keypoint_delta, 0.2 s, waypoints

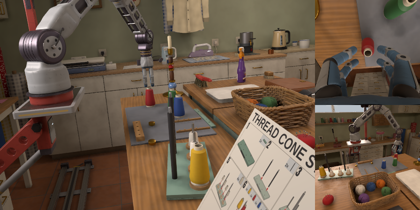R -73 319 1590, 1 100 0, 8 0 -100, 47, tips 18 -32 146, 18 31 147, -18 32 147, -18 -32 147. Base. Camera 458, -2 27 96, 100 8 0

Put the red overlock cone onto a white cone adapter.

R499512500t500500500i500500500m500501500r500500500 B500500500
